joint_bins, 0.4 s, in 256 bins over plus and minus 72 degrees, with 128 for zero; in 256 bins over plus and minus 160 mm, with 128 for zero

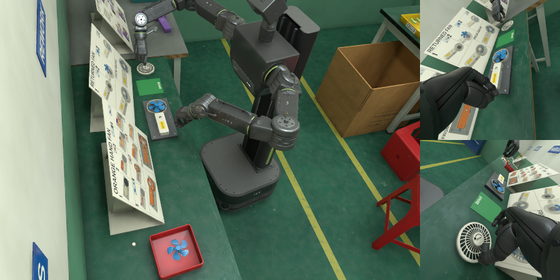R joints 99 80 -109 91 127 -65 -75, 456 -392 52, 1 0 -100, 29 96 0, 26, tips 13 12 91, 13 66 92, 5 37 62, -8 34 55, -17 33 50. L joints 110 56 -110 119 98 -45 1, 463 119 124, 0 0 -100, -50 87 0, 0, tips 12 -41 100, 21 -39 103, 3 -42 105, -10 -42 102, -24 -44 92. Torso joints 620. Base. Camera 872 951 1169, -35 -53 -77, -89 44 9

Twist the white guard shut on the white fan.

121 126 126 126 130 134 123 80 128 129 128 128 127 128 128 128 128 128 128 128 128 128 128 128 128 128 128 128 128 128 0 128 128 128 128 128 128 128 128 128 128 128 128 128 128 128 128 128 128 128
